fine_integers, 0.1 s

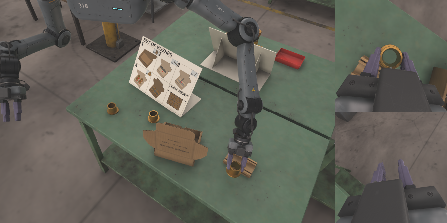R 453 -296 328, 76 20 -61, 26 -97 0, 32. L 397 607 105, 53 -2 -85, -5 -100 -1, 47. Base. Camera 923 388 1093, -62 -10 -78, -17 99 1
45310,-29617,32795,-27012,-3574,-13205,3184,39651,60662,10546,30116,-731,8730,4723,0,0,0

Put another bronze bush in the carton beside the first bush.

45290,-29610,32759,-27020,-3568,-13209,3184,37435,57424,12838,30026,-898,8720,3726,4,2,-2
